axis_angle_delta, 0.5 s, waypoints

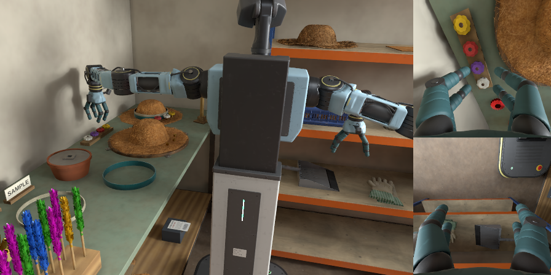R 272 -387 845, 0 0 -100, 0 100 0, 112, tips 19 -66 131, 19 66 131, -19 66 131, -19 -66 131. L 270 765 874, 2 7 -100, -31 -95 -7, 40, tips 19 28 131, 19 -28 131, -19 -28 131, -19 28 131. Base. Camera -1075 -66 1386, 91 19 -37, 22 -98 3

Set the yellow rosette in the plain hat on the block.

right position: 0.0 0.0 0.0; rotation: -0.61 -0.79 0.04 0.1; thumb: 0.0 0.0 0.0; index: 0.0 0.0 0.0; middle: 0.0 0.0 0.0; ring: 0.0 0.0 0.0
left position: 0.0 0.1 -0.1; rotation: -0.63 -0.77 -0.08 0.1; gripper: 4.0; thumb: 0.0 0.0 0.0; index: 0.0 0.0 0.0; middle: 0.0 0.0 0.0; ring: 0.0 0.0 0.0
base: 9.8 1.6 0.0
